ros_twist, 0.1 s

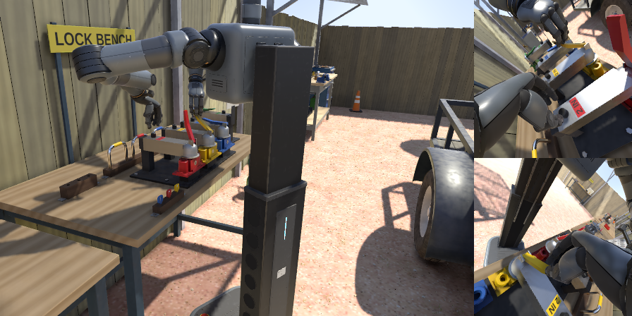R 423 -54 1119, -1 0 -100, -79 61 1, 5, tips 18 37 123, 24 58 125, 6 59 125, -14 58 120. L 454 164 1087, 3 -2 -100, -45 89 -3, 31, tips 17 -23 123, 26 -70 125, 6 -71 125, -15 -71 121. Base. Camera -841 855 1437, 70 -64 -33, -67 -75 3

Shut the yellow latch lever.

right_twist: {linear: {x: 0.085, y: 0.036, z: -0.121}, angular: {x: 0.00, y: 0.00, z: 0.00}}
right_gripper: {position: 0.006}
right_thumb: {thumb_x: 0.000, thumb_y: 0.000, thumb_z: 0.000}
right_index: {index_x: 0.000, index_y: 0.000, index_z: 0.000}
right_middle: {middle_x: 0.000, middle_y: 0.000, middle_z: 0.000}
right_ring: {ring_x: 0.000, ring_y: 0.000, ring_z: 0.000}
left_twist: {linear: {x: 0.000, y: 0.000, z: 0.000}, angular: {x: 0.00, y: 0.00, z: 0.00}}
left_gripper: {position: 0.031}
left_thumb: {thumb_x: 0.000, thumb_y: 0.000, thumb_z: 0.000}
left_index: {index_x: 0.000, index_y: 0.000, index_z: 0.000}
left_middle: {middle_x: 0.000, middle_y: 0.000, middle_z: 0.000}
left_ring: {ring_x: 0.000, ring_y: 0.000, ring_z: 0.000}
cmd_vel: {linear: {x: 0.000, y: 0.000}, angular: {z: 0.00}}
